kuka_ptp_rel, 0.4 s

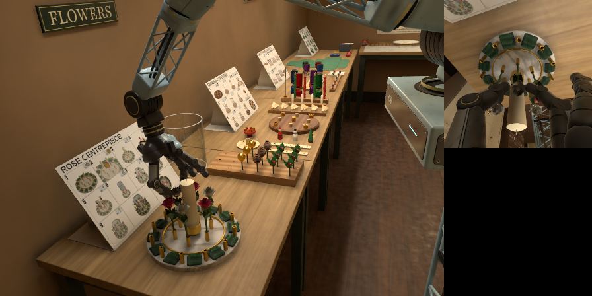R joints -9 63 -20 83 29 55 94, 754 -27 159, -25 11 -96, -46 -89 2, 29, tips 0 -28 176, 30 108 169, 0 25 178, -30 108 170. Torso joints 732. Camera 377 817 692, 23 -88 -41, -97 -22 -7

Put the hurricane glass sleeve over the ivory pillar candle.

PTP_REL {A1 0.17, A2 -1.39, A3 0.13, A4 1.02, A5 0.14, A6 -0.16, A7 -0.55}
GRIP(54.7)
SET_thumb({thumb_x 0.0, thumb_y -11.8, thumb_z 0.1})
SET_index({index_x 0.0, index_y 11.8, index_z -8.6})
SET_middle({middle_x 0.0, middle_y 12.7, middle_z 0.1})
SET_ring({ring_x 0.0, ring_y 13.0, ring_z -9.8})
